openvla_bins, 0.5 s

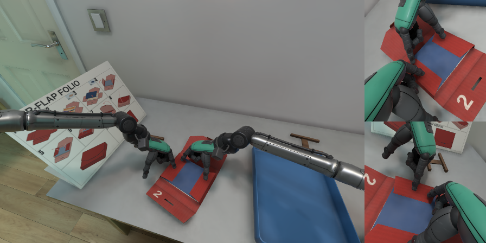R 43 167 587, -22 86 46, -75 -45 49, 65, tips 17 -7 125, 15 103 124, 6 44 74, -10 40 66, -19 35 61. L -77 170 568, -5 93 37, -84 16 -51, 67, tips 15 9 124, 18 -102 125, 6 -43 74, -10 -40 66, -19 -34 61. Base. Head 4 38. Camera 1318, -1 -72 -70

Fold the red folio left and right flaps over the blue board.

129 128 128 127 129 127 179 128 128 128 128 128 128 128 128 128 128 128 128 128 128 128 128 128 128 128 128 128 179 128 128 128 128 128 128 128 128 128 128 128 128 128 128 128 128 128 128 128 128
